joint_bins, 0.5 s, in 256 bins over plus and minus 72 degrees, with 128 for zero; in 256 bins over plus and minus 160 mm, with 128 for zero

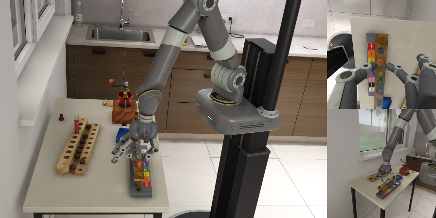R joints -17 27 -3 132 -6 21 23, 458 89 139, 7 -1 -100, 97 -23 7, 24, tips 0 -25 175, 30 100 175, 0 22 178, -30 99 175. Torso joints 872. Base. Camera 887 1380 1059, -33 -83 -45, -94 33 9

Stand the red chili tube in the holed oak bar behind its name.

129 122 128 128 126 134 125 51 128 127 128 128 144 117 128 129 128 128 148 114 128 128 128 128
